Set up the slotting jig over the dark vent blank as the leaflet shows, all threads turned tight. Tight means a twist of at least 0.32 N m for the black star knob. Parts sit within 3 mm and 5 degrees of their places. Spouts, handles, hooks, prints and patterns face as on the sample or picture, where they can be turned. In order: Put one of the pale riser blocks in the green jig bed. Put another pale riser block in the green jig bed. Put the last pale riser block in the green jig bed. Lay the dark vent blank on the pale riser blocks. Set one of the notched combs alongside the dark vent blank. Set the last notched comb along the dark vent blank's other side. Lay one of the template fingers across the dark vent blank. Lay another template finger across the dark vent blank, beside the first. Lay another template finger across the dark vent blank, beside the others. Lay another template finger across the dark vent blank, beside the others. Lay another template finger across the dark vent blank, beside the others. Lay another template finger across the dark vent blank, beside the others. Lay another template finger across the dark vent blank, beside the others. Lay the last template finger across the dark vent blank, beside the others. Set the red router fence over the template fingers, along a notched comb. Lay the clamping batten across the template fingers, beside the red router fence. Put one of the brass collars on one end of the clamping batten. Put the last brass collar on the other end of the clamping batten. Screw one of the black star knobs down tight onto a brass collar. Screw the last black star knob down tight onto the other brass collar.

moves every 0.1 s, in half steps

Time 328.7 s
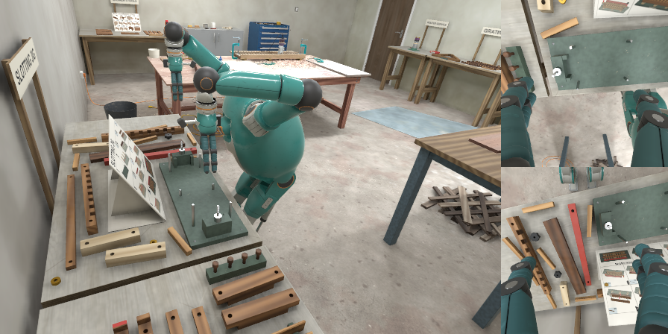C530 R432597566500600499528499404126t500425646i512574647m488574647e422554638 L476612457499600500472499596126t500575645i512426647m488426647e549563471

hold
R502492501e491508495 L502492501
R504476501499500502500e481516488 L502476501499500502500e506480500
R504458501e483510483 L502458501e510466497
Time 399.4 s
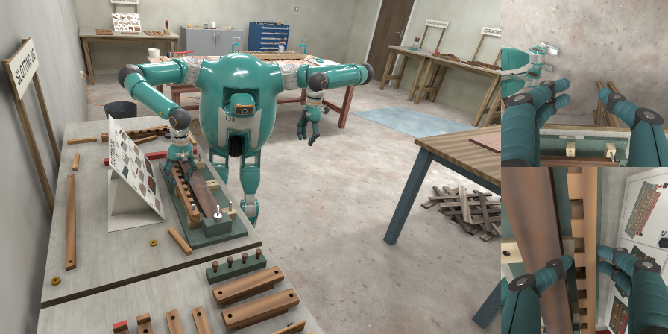C530 R449652485497600497410496456034t500474645i512526647m488526647e397577535 L569625529500600500542500409038t500528645i512473647m488473646e627567577

R485452511500476500500m500501500 Li500499500m500499500
R478452515500468500500t500499500
R473452518502464499500
R468454521502462499500
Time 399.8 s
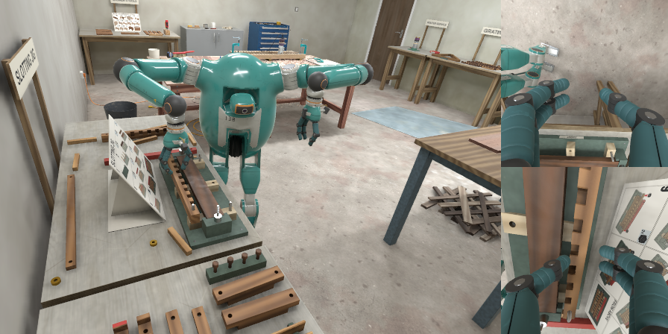C530 R445642488498600497422496438037t500472645i512527647m488527647e391573539 L569625529500600500542500409039t500529645i512472647m488472646e627567577

R463452524500462498500
R461450525502464499500
R456444526502464499500
R454442528502462500500
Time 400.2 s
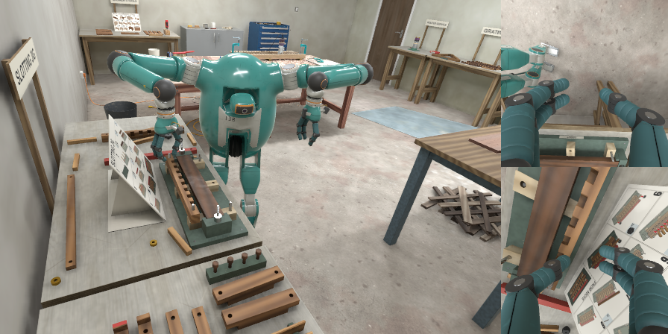C530 R438633493500600497439498421038t500472645i512527647m488527647e383568547 L569625529500600500542500409039t500529645i512472647m488472646e627567577

R450436529502462500500
R449430531502462499500
R449424531502462499500
R449422531502462500500
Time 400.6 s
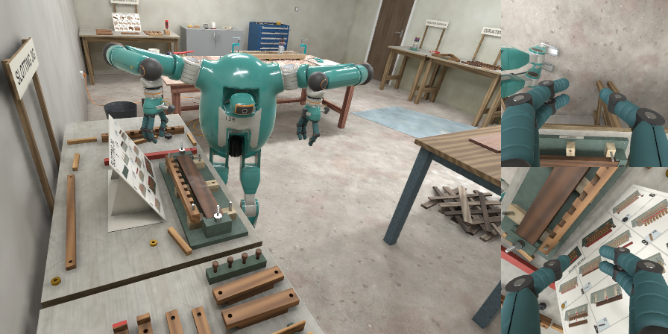C530 R425616500501600498468498405038t500472645i512527647m488527647e376563558 L569625529500600500542500409039t500529645i512472647m488472646e627567577

R451424531502464500500e481472543
R454426528502466500500
R463438524502472500500
R473454518502478500500
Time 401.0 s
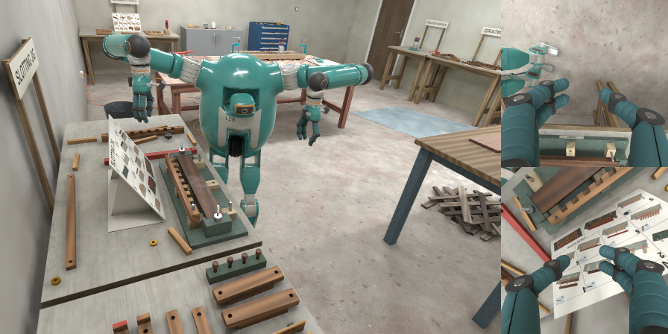C530 R416601507501600499492499400038t500472645i512527647m488527647e372558566 L569625529500600500542500409039t500529645i512472647m488472646e627567577

R481472510500486500500
R490486506500492500500
hold
hold
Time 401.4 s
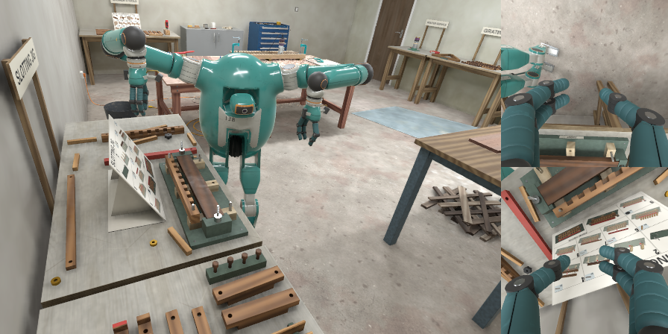C530 R413597508501600499499499400038t500472645i512527647m488527647e371557568 L569625529500600500542500409039t500529645i512472647m488472646e627567577

R500500500
hold
B500500499
B496499492
B489496478
B481494461
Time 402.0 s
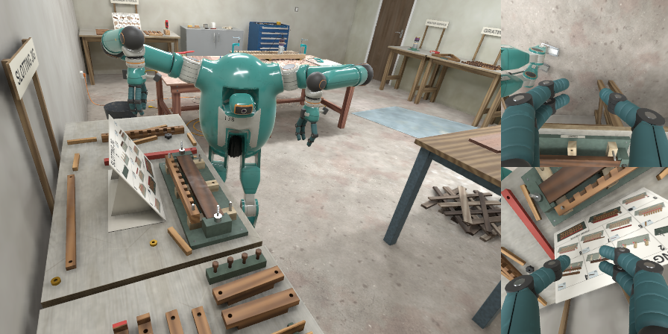C530 R410597512501600500496500400038t500472645i512527647m488527647e369557574 L567625528499600500539500408039t500529645i512472647m488472646e625567575

B475492448
B470491438
B466490431
B465490429
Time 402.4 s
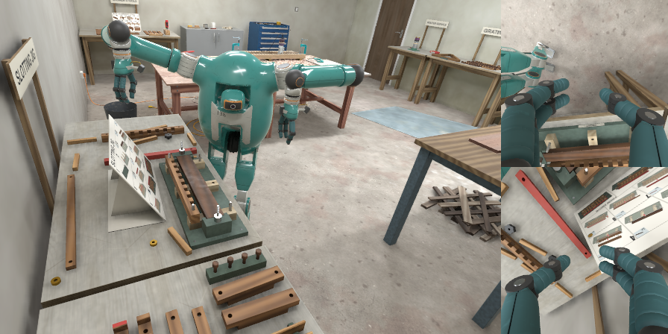C530 R388597542501600499478499402038t500472645i512527647m488527647e360557610 L545625530500600500522500402039t500529645i512472647m488472646e612567565

B467490432
B470491437
B475493447
B481494459
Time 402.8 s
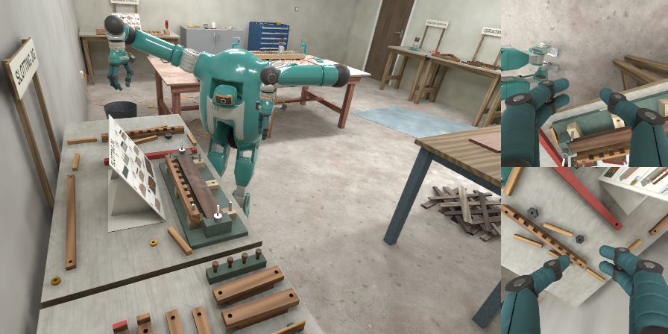C530 R372597575501600498462499408038t500472645i512527647m488527647e356557649 L525624535500600500505500400039t500529645i512472647m488472646e595567558

B488496475
B495498489
B497497490
B492492478
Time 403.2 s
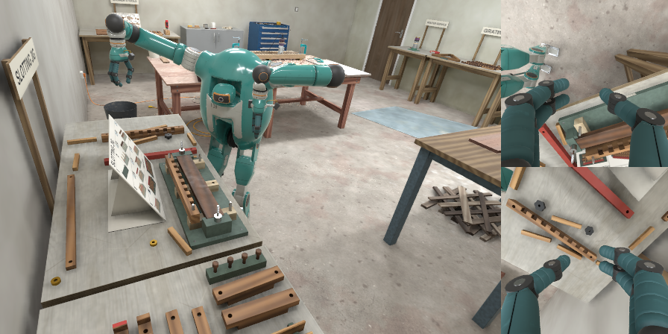C530 R368597588501600498456499410038t500472645i512527647m488527647e357557660 L518625538500600500498500400039t500529645i512472647m488472646e590567556

B485486461
B479481446
B475478436
B473477431
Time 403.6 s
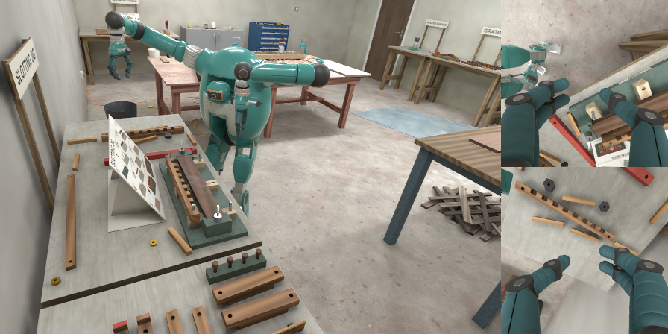C530 R358597612500600499445499417038t500472645i512527647m488527647e356557690 L500624544500600500485500401039t500529645i512472647m488472646e572567553

B473476429
B474477432
B476479438
B480483448
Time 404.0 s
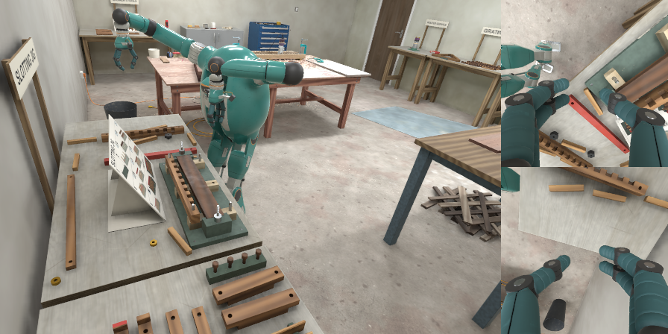C530 R349597660500600498427499432038t500472645i512527647m488527647e363557731 L471624561500600500463500407039t500529645i512472647m488472646e546567552

B485487461
B492492477
hold
hold
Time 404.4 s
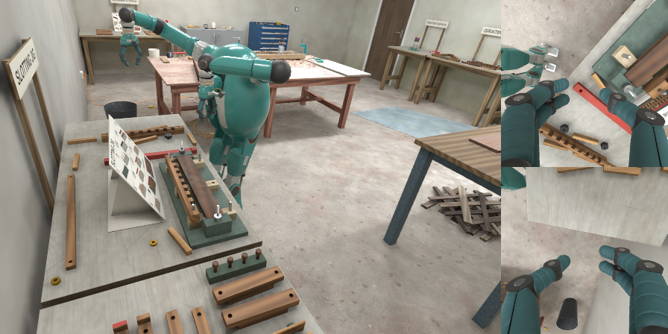C530 R348597677500600498422499438038t500472645i512527647m488527647e368557746 L462624568500600500456500410039t500529645i512472647m488472646e536567554

hold
hold
hold
hold
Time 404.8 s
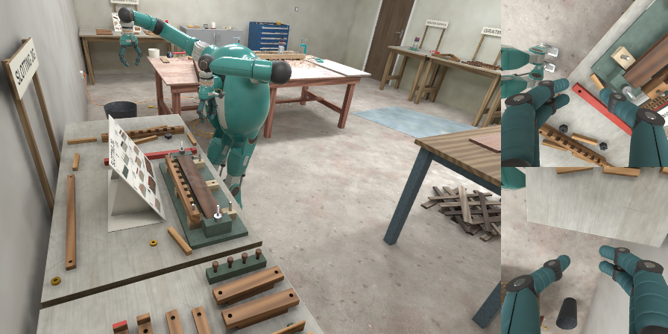C530 R348597676500600499422499437038t500472645i512527647m488527647e368557746 L463625567500600500456500410039t500529645i512472647m488472646e537567553

hold
hold
hold
hold
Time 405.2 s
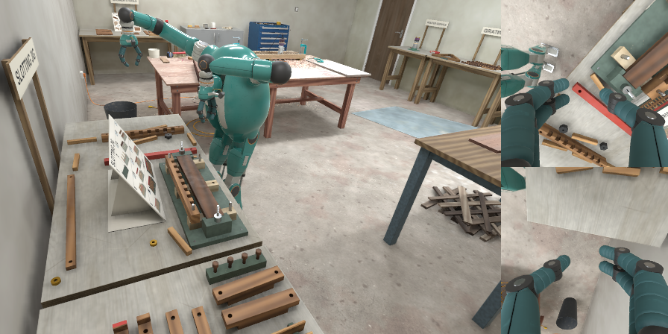C530 R348597676500600499422499437038t500472645i512527647m488527647e368557746 L463625567500600500456500410039t500529645i512472647m488472646e537567553

L488502507500498500500
L474508515500494500500
L452516526500488500500
L433522538500484500500
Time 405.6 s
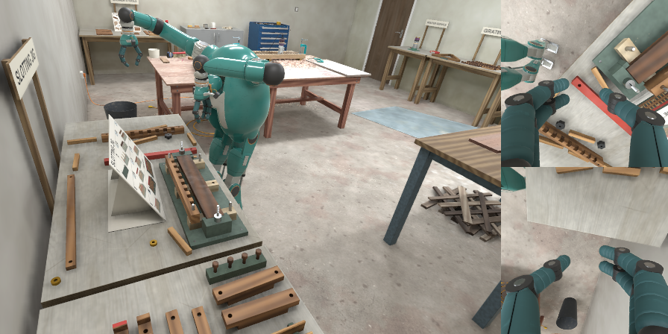C530 R348597676500600499422499437038t500472645i512527647m488527647e368557746 L455627572500600500462500408039t500529645i512472647m488472646e530568552

L422528546500480500500
L417532550500476500500
L417532550501474502500
L416532548501472502500e404516512
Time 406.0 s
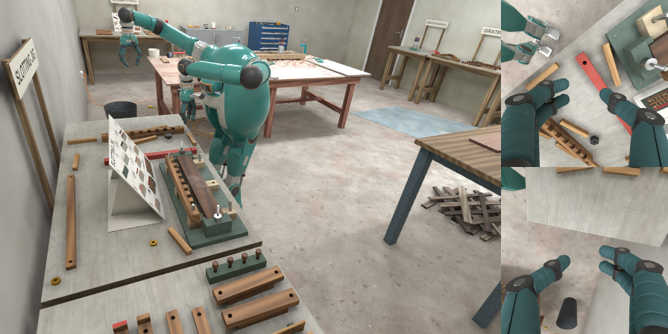C530 R348597676500600499422499437038t500472645i512527647m488527647e368557746 L437634583500600501479501402039t500529645i512472647m488472646e509573551

L414532549501470502500e403514520
L413530550501468502500
L414528549501468502500
L417530550502468499500
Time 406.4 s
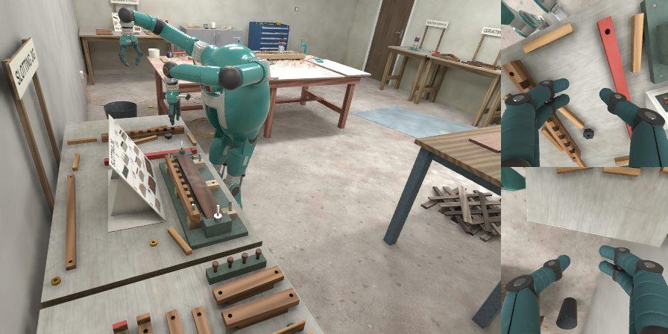C530 R348597676500600499422499437038t500472645i512527647m488527647e368557746 L421640592500600502500502400039t500529645i512472647m488472646e488577557

L416528551501470502500
L413528550501470502500
L416528548501472502500
L416530548501476502500
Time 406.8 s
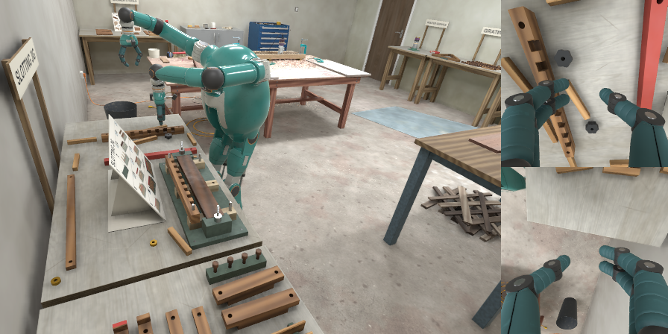C530 R348597676500600499422499437038t500472645i512527647m488527647e368557746 L400647604500600503524503403039t500529645i512472647m488472646e470582568

L416532548500478503500
L416532548500480503500
L421532544498482501500
L432532539500484500500
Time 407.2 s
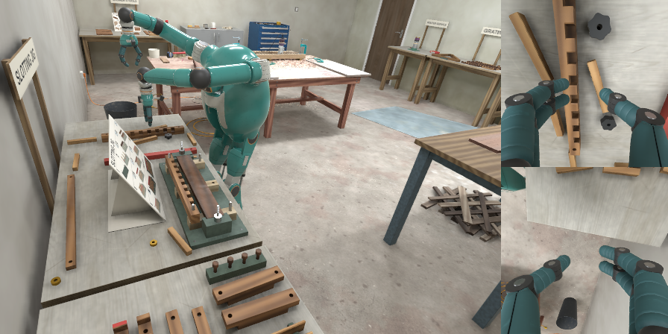C530 R348597676500600499422499437038t500472645i512527647m488527647e368557746 L385653614499600503537503407039t500529645i512472647m488472646e454587584

L447528530501490502500
L460522520500494503500
L476514511500496503500
L488508507
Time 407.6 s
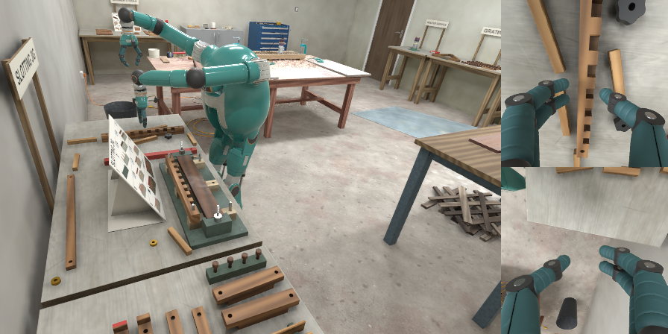C530 R348597676500600499422499437038t500472645i512527647m488527647e368557746 L376658619499600503542504410039t500529645i512472647m488472646e448590595

hold
L498502501500500500500
hold
hold
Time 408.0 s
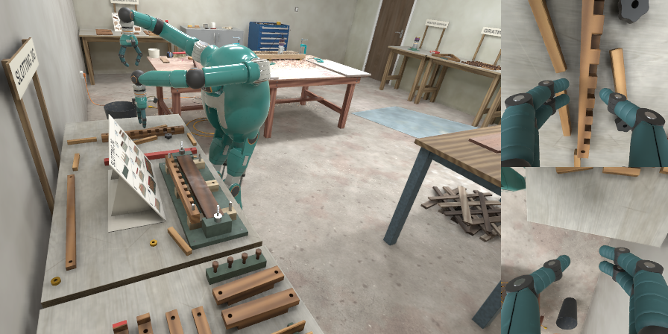C530 R348597676500600499422499437038t500472645i512527647m488527647e368557746 L375659619499600503543504410039t500529645i512472647m488472646e447591596

L502506499
L505516496
L504528495
L504534495
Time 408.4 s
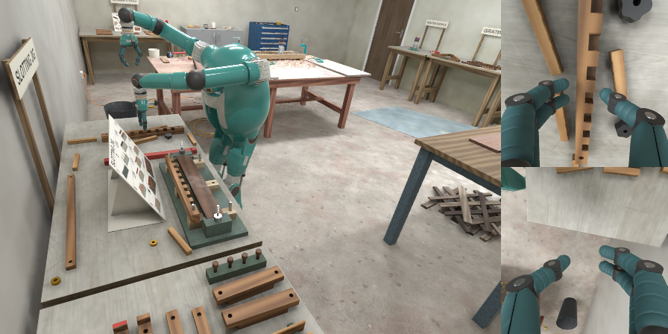C530 R348597676500600499422499437038t500472645i512527647m488527647e368557746 L376662618499600503543504410039t500529645i512472647m488472646e448592596

L503534498
L502530499t500496500i500505500m500504500
L500520500t500495500i500506500m500505500
L500512500
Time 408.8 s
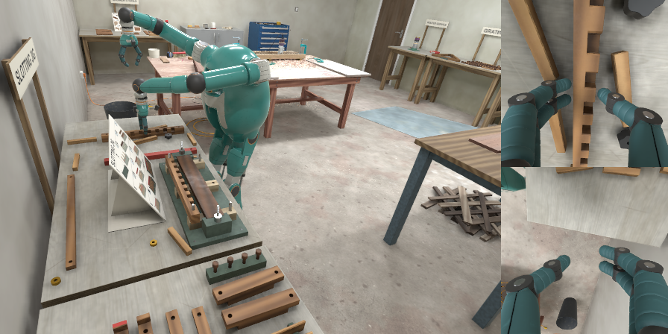C530 R348597676500600499422499437038t500472645i512527647m488527647e368557746 L376668618499600503543504410032t500525645i512476647m488476646e448596597

L500506500t500495500i500506500m500505500
L500502500499500498500t500495500i500506500m500505500
Li500506500
Lt500499500i500502499m500501500
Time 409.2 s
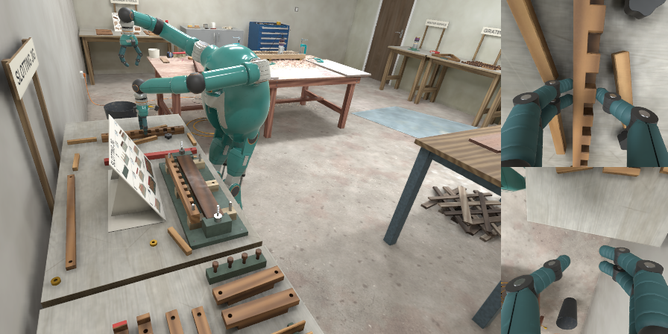C530 R348597676500600499422499437038t500472645i512527647m488527647e368557746 L376669618499600503543503410026t500522646i512479647m488479647e448596597

Lt500487495i500511496m500509497
Lt500475489i500520492m500518493
L500498500t500467482i500527488m500525489
L502484499t500469483
L506466495500504500500t500469483i500527488m500525489
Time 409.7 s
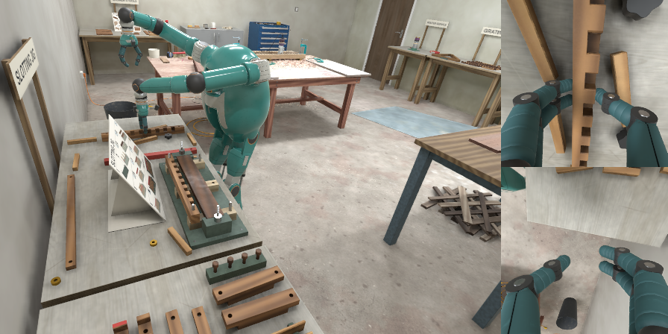C530 R348597676500600499422499437038t500472645i512527647m488527647e368557746 L376667618499600503543503410022t500520644i512480647m488480646e448596597

L522444483500510500500
L540428473500516500500t500470484
L559428458500524500500
L573436450500530500500
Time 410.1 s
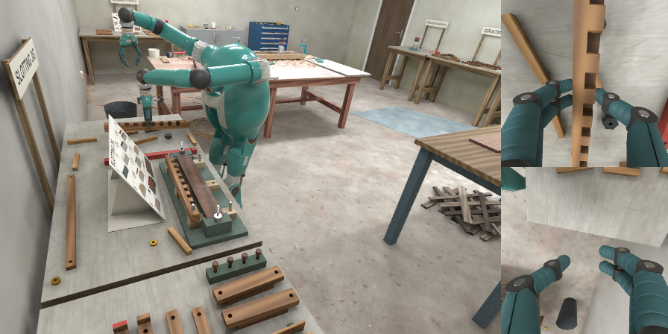C530 R348597676500600498422499437038t500472645i512527647m488527647e368557746 L386653611499600502529503404022t500520644i512480647m488480646e454587584

L579448446500532500500
L584454442500534500500
L586460438502536499500
L584462435500536497500
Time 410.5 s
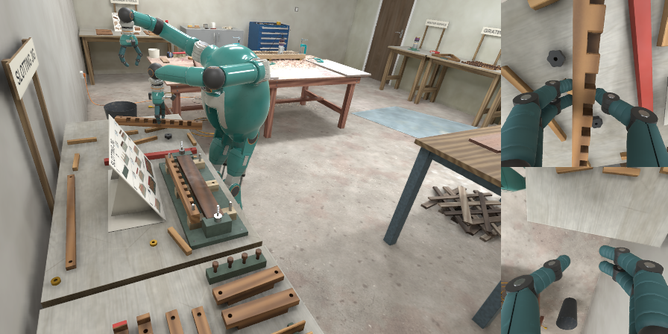C530 R348597676500600498422499437038t500472645i512527647m488527647e368557746 L402644600499600503507503400022t500520644i512480647m488480646e471581567

L582466433500536497500
L581468432499536498500
L580472430500536500500
L580474427500534500500
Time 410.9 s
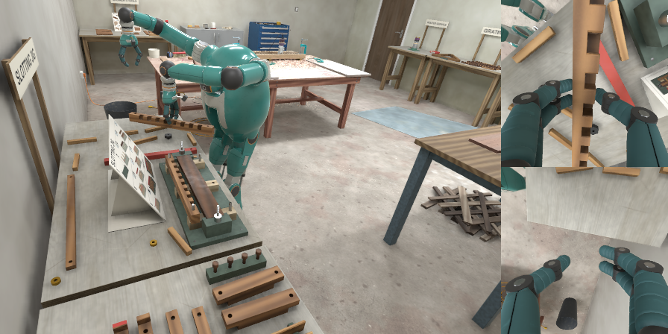C530 R348597676500600498422499437038t500472645i512527647m488527647e368557746 L421637583499600502477502403022t500520644i512480647m488480646e490577556

L579476426499534498500
L577478422499534498500
L576480421500534497500
L573482420500532497500
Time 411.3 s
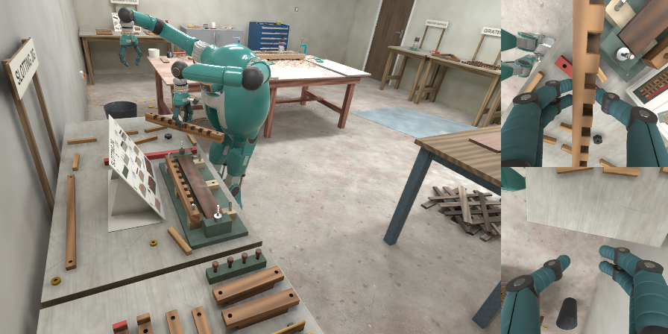C530 R348597676500600499422499437038t500472645i512527647m488527647e368557746 L438633566501600502453502412022t500520644i512480647m488480646e510574551

L570484417500532500500
L571490414500532500500
L568492414500532500500
L566494411499530498500e559490506
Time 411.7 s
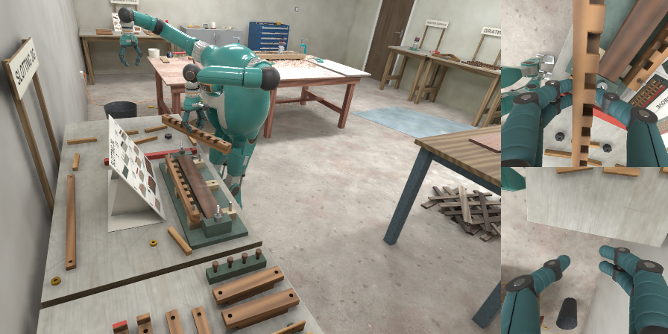C530 R348597676500600499422499437038t500472645i512527647m488527647e368557746 L451631549500600502436502423022t500520644i512480647m488480646e526573551

L562498409497528500500e550490507
L559502408498528501500
L556506405500528500500
L554512405499526498500
